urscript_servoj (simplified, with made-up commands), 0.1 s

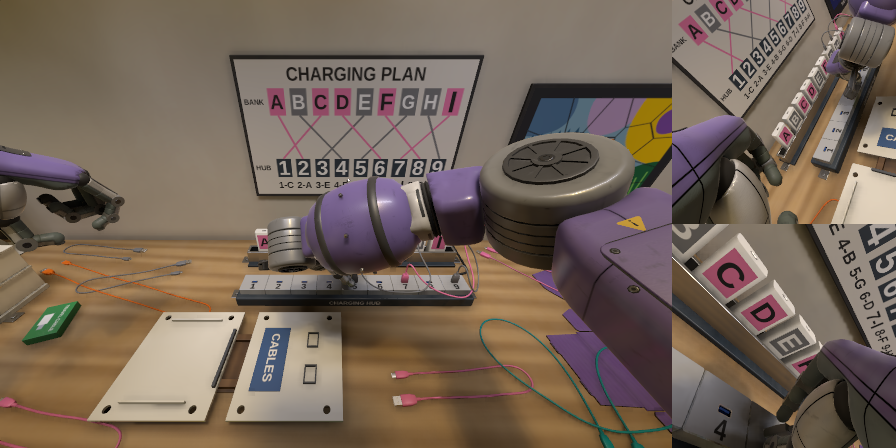R joints 131 4 -116 86 59 -95 96, 583 -37 61, 1 -43 -90, 95 -29 15, 7, tips 16 31 125, 16 63 126, 7 43 75, -10 40 69. L joints 126 84 -68 107 106 -79 -11, 462 340 252, 0 0 -100, -79 61 0, 15, tips 17 -26 107, 17 -68 108, 6 -43 74, -10 -40 66. Torso joints 342. Base. Head 0 33. Camera 199 0 442, 84 0 -54, 0 -100 0
right: servoj([2.2932, 0.0665, -2.0309, 1.5000, 1.0301, -1.6515, 1.6720])
right: rq_move(236)
right: set_thumb([0.016, 0.031, 0.125])
right: set_index([0.016, 0.063, 0.126])
right: set_middle([0.007, 0.043, 0.075])
right: set_ring([-0.010, 0.040, 0.069])
left: servoj([2.2056, 1.4578, -1.1799, 1.8591, 1.8567, -1.3769, -0.1996])
left: rq_move(215)
left: set_thumb([0.017, -0.026, 0.107])
left: set_index([0.017, -0.068, 0.108])
left: set_middle([0.006, -0.043, 0.074])
left: set_ring([-0.010, -0.040, 0.066])
set_torso([0.342])
set_base([0.000, 0.000, 0.0000])
set_head([-0.0012, 0.5713])

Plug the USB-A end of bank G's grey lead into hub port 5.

right: servoj([2.3020, 0.0551, -2.0288, 1.4928, 1.0379, -1.6561, 1.6358])
right: rq_move(223)
right: set_thumb([0.015, 0.027, 0.125])
right: set_index([0.015, 0.066, 0.126])
right: set_middle([0.006, 0.044, 0.076])
left: rq_move(214)
left: set_index([0.018, -0.068, 0.108])
left: set_middle([0.006, -0.044, 0.074])
left: set_ring([-0.010, -0.040, 0.065])
